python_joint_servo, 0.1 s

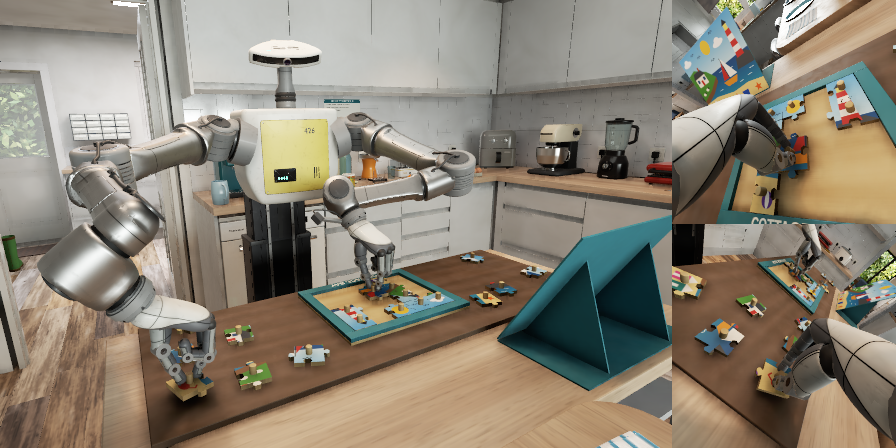R joints 63 60 -62 59 123 -83 -93, 669 -424 50, 0 0 -100, -14 99 0, 1, tips 16 38 134, 17 62 136, 7 48 74, -10 43 66. L joints 70 29 -90 125 36 -109 130, 525 10 50, 3 2 -100, -93 -37 -3, 1, tips 16 -38 134, 17 -62 136, 7 -48 73, -11 -45 64. Torso joints 768. Base. Camera 1256 -472 412, -86 45 -24, 47 88 -3
right.servo_j([1.093, 1.047, -1.090, 1.024, 2.147, -1.452, -1.616])
right.gripper.move(0.001)
right.move_thumb(0.016, 0.038, 0.134)
right.move_index(0.017, 0.062, 0.136)
right.move_middle(0.007, 0.048, 0.074)
right.move_ring(-0.010, 0.043, 0.066)
left.servo_j([1.221, 0.514, -1.563, 2.184, 0.634, -1.896, 2.274])
left.gripper.move(0.001)
left.move_thumb(0.016, -0.038, 0.134)
left.move_index(0.017, -0.062, 0.136)
left.move_middle(0.007, -0.048, 0.073)
left.move_ring(-0.011, -0.045, 0.064)
torso.move(0.768)
base.move(0.000, 0.000, 0.000)

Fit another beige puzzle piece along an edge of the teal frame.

right.servo_j([1.096, 1.053, -1.087, 1.030, 2.148, -1.457, -1.608])
right.gripper.move(0.000)
right.move_thumb(0.017, 0.043, 0.133)
right.move_index(0.018, 0.056, 0.134)
right.move_middle(0.007, 0.048, 0.073)
right.move_ring(-0.010, 0.044, 0.065)
left.gripper.move(0.000)
left.move_thumb(0.019, -0.043, 0.133)
left.move_index(0.018, -0.056, 0.135)
left.move_middle(0.007, -0.047, 0.072)
